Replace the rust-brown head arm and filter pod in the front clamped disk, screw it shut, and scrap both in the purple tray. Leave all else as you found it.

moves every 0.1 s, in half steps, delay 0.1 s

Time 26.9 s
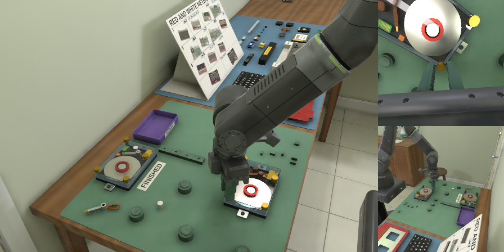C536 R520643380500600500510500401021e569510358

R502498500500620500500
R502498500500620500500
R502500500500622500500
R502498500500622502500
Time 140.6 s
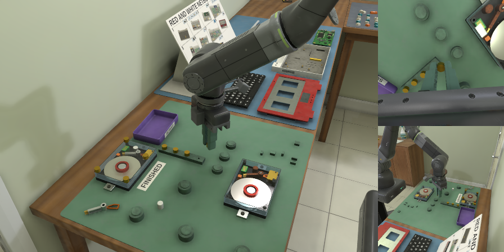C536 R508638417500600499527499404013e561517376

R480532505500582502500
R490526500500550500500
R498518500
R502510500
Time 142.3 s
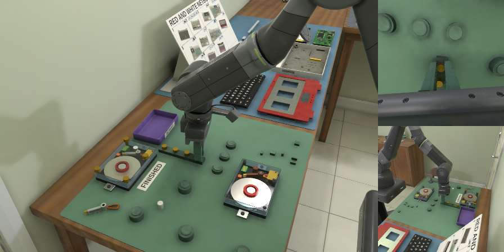C536 R504648418500600500477500403013e555523379

R502500500
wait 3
R500498498500500500510
R500498498500500500509
hold
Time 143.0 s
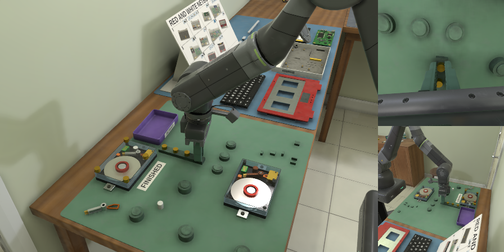C536 R504648418500600500477500403013e554523379

hold
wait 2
R502496500
R502490500
R502480500
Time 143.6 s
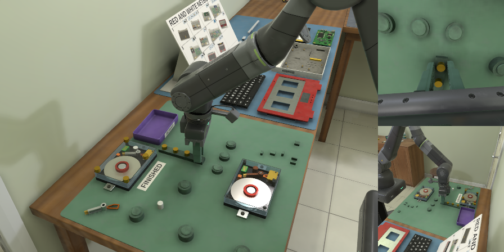C536 R504648418500600500477500403022e555522379

R502472500
R508470494500488500540
R519470485500464500540
R538474466500440500540
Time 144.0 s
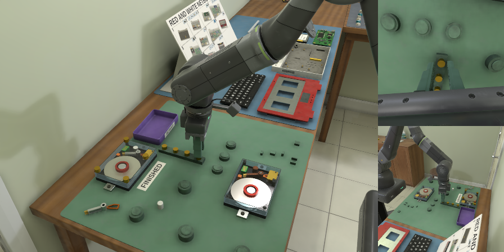C536 R504643418500600500481500402022e557520378

R564480447500426500540
R581486432500420500540
R585492428500418500540
R585500430500416500539
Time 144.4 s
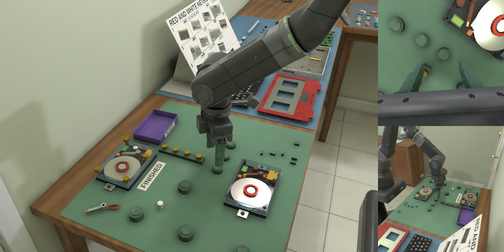C536 R518639406500600500538500407081e570510369

R585504430500416500500
R573508440500422500500
R550510458500432500500
R527518477498452498500
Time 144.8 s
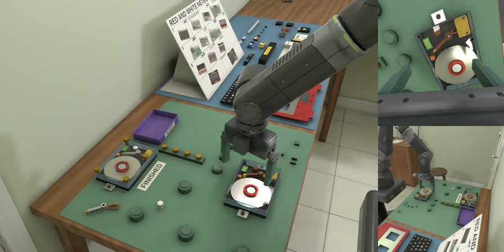C536 R533640394500600500579501439110e578506364

R512530491498478498500
R504532498500494500500
R500524500
R500512500
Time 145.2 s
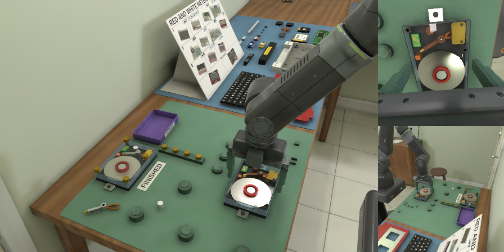C536 R537645391500600500591500458110e575507363

hold
R502500500
hold
hold
R500500500500500500487
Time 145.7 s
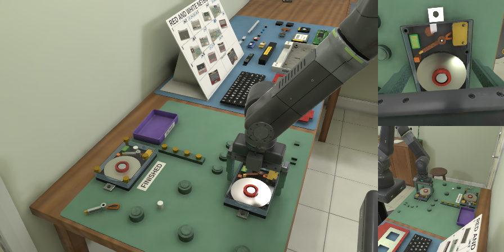C536 R537647391500600500591500458110e573508364

R500502500
hold
hold
R502500500
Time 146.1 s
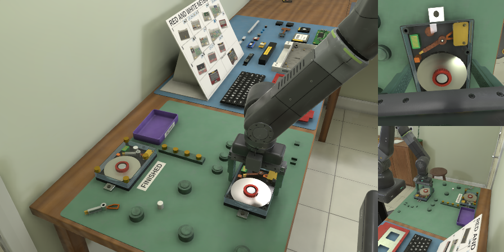C536 R537648391500600500591500458101e573508364

hold
R502500500500500500495
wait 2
R502496500
R502492500
R502484500
R500478500
R500474500
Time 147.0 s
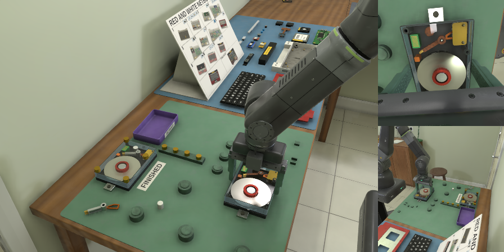C536 R537646391500600500591500458101e574507364

R500474502
R495476512
R485478527
R471484553
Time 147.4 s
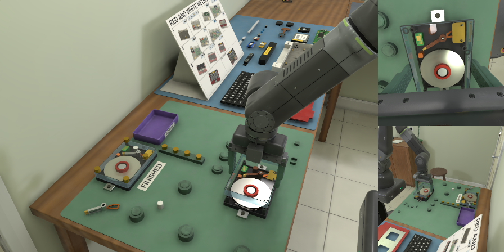C536 R536640393500600500591500458101e579505364

R458490578
R452494590
R450496590
R450498588
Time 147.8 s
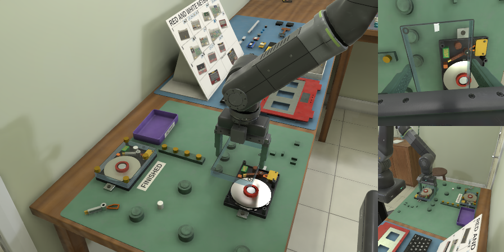C536 R527638409500600499591500458101e572510373

R452500588
R452500588
R450500588
R450506588
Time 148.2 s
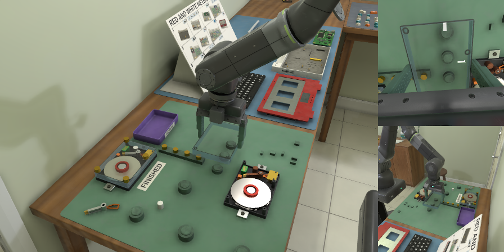C536 R517639426500600500591500458101e566515381

R454514584
R465526564
R480530539
R491524516
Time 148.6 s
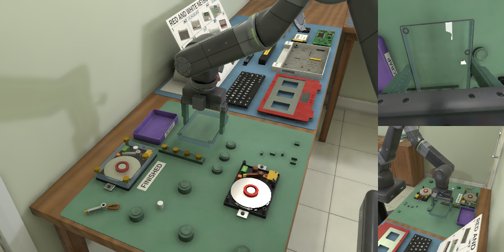C536 R507643444500600500591500458101e557527392

R498514504
R502508498
R502506498
hold
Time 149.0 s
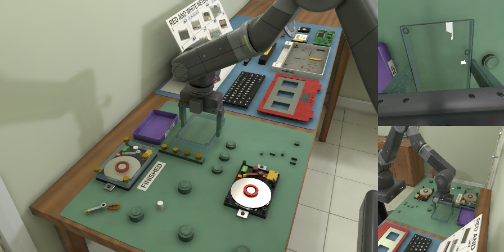C536 R506646445500600500591500458101e555528393

hold
hold
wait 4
R500502496
R500508496
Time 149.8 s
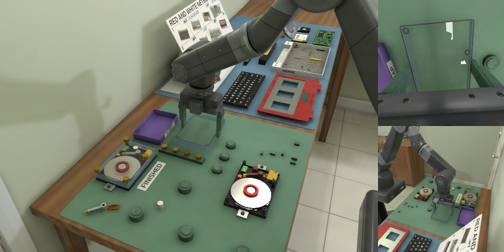C536 R506647445500600500591500458101e555528394

R502512496
R502512498
R500510500
R500508500500500500510
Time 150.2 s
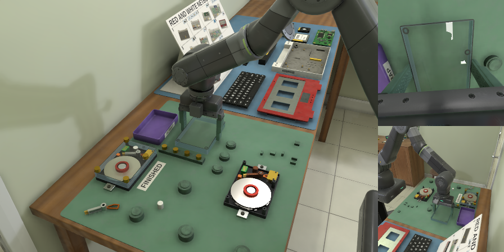C536 R506649445500600500591500458101e554530394

hold
hold
hold
hold
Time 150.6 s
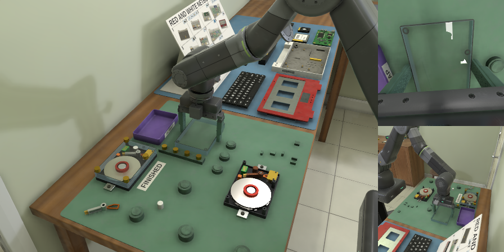C536 R506650445500600500591500458110e554530394

hold
R502492498
R502484498
R502474498
R502468498500504500460
